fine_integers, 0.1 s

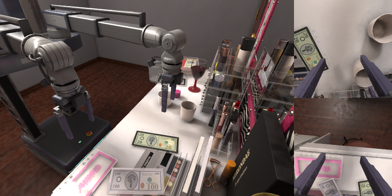R 678 -271 103, 0 0 -100, 0 100 0, 80. L 887 -15 103, 0 0 -100, 0 100 0, 80. Camera 1047 -487 468, -39 72 -57, 88 47 -1
67754,-27092,10333,-4,-31405,-2,8000,88690,-1455,10324,-1,-31398,-9,8000

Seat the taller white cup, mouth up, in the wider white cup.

67765,-27089,10323,-3,-31414,3,8000,88700,-1458,10304,-1,-31407,-3,8000
